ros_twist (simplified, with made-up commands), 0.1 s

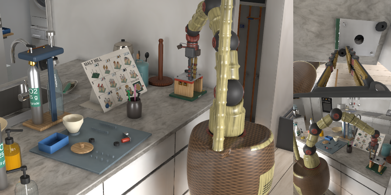R 496 -450 148, 0 0 -100, 15 -99 0, 26. Base. Camera -794 1714 990, 56 -75 -36, -80 -60 0

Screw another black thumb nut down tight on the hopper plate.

twist: {linear: {x: -0.002, y: -0.002, z: 0.004}, angular: {x: 0.00, y: 0.01, z: -2.04}}
gripper: {position: 0.016}
cmd_vel: {linear: {x: 0.000, y: 0.000}, angular: {z: 0.00}}
